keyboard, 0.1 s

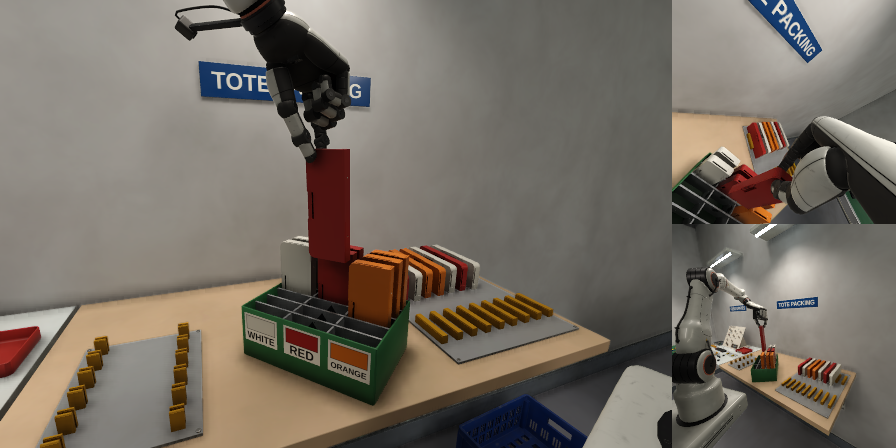R -36 13 579, 23 97 -4, 49 -9 87, 4, tips 21 50 176, 22 85 178, 10 64 90, -15 61 80, -31 59 73. Base. Camera 395, 0 24 97, 100 -2 0

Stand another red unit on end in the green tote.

> a1 f16 s1 x3
